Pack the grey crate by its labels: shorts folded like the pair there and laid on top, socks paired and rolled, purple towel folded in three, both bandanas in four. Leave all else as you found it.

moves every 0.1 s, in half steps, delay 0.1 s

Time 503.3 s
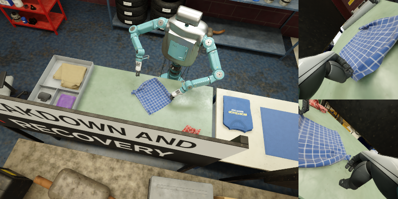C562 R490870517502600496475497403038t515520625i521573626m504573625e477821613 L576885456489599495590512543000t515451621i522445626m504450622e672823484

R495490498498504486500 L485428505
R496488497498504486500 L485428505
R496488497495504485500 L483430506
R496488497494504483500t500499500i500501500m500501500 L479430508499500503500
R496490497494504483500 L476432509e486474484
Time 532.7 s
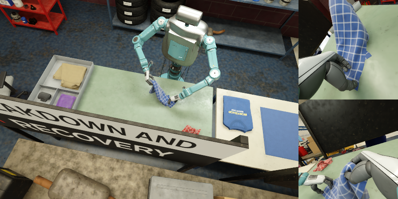C562 R529850475577548458453499412000t516545621i521556625m504550622e486831587 L577893448497600499598503519040t515482624i521426626m504426625e658809475

hold
L501506502i500502500m500501500
L500506500t500491499i500507499m500503499
L498506501t501481496i500512497m500506498
L496506500t502470491i499519495m500510497
Lt503469489i499520494m500512497
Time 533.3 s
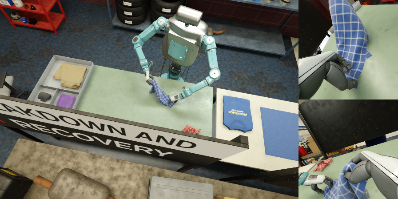C562 R529851475577548458453500412000t516545621i521556625m504550622e486831587 L577893448498600499598503519028t515474623i521432625m504429625e658809475

L496502500t502480493m500510498
L496502500t501491497m500507499
L495504498t501495499i500507498m500503500
L495508498501500502500t500499501i500505499m500501501
L496510500t500502502i500504500
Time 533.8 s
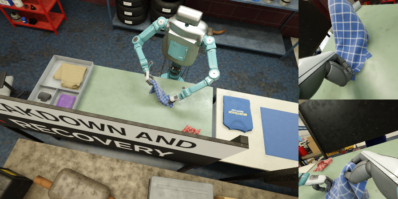C562 R529851475577548458453499412000t516545621i521556625m504550622e486831587 L575894447497600499598503518000t517455619i521443623m504441622e657810475

L498508501500500500500t500503502i500502500m500500501
L498508501500500500500t500503501i500500501
L498508501t500500501i500502501m500501501
L497508499500500500500t501495499i500505499m500503500
L497508499498500501500t502488496i500508497m500505499
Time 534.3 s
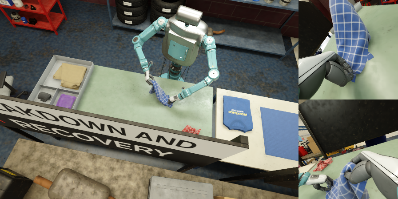C562 R529851475577548458453499412000t516545621i521556625m504550622e486831587 L574894447495600499598505519001t516459621i521445623m504441623e657811475

L498508501499500503500t502481491i499513494m500507497
L498508501t503477489i499516493m501508497
L498506501501500502500t503476488i499517492
Lt503475488i499518492m501508497
L501508502t503475487i498519491m500509496
